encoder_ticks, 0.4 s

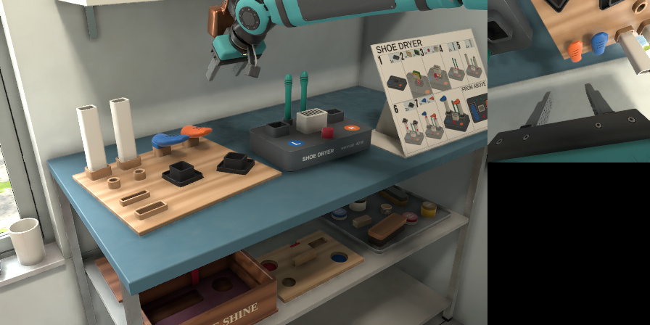R joints -9 -2 102 -19 37 26, 790 75 231, 72 -8 -69, 11 99 -1, 62. Camera -53 698 471, 71 -57 -41, -64 -77 -3
1942,2027,3203,1827,2466,2349,62

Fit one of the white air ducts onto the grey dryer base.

1824,2086,3161,1717,2473,2507,62
